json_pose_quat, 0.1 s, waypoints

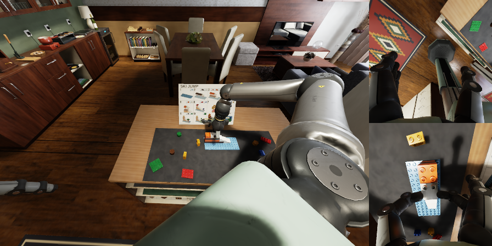R 415 -460 89, 1 2 -100, 84 -54 0, 25, tips 0 -23 129, 23 78 145, 0 19 131, -23 78 145. L 350 250 418, 0 -1 -100, 0 -100 1, 126, tips 0 76 145, 23 -74 147, 0 -74 147, -23 -74 147. Base. Head -33 48. Camera 119 -43 723, 56 -36 -74, -54 -84 0
{"right": {"position": [0.415, -0.460, 0.089], "rotation": [0.005, -0.877, -0.480, -0.007], "gripper": 0.025, "thumb": [0.000, -0.023, 0.129], "index": [0.023, 0.078, 0.145], "middle": [0.000, 0.019, 0.131], "ring": [-0.023, 0.078, 0.145]}, "left": {"position": [0.350, 0.250, 0.418], "rotation": [0.003, 1.000, 0.000, -0.001], "gripper": 0.126, "thumb": [0.000, 0.076, 0.145], "index": [0.023, -0.074, 0.147], "middle": [0.000, -0.074, 0.147], "ring": [-0.023, -0.074, 0.147]}, "base": [0.000, 0.000, 0.000], "head": [-0.570, 0.834]}

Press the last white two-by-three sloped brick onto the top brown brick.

{"right": {"position": [0.414, -0.460, 0.076], "rotation": [0.004, -0.879, -0.476, -0.008], "gripper": 0.010, "thumb": [0.000, -0.006, 0.119], "index": [0.023, 0.080, 0.145], "middle": [0.000, -0.007, 0.113]}, "left": {"position": [0.351, 0.250, 0.418], "rotation": [0.000, 1.000, 0.000, -0.001]}, "base": [0.000, 0.000, 0.001], "head": [-0.555, 0.831]}
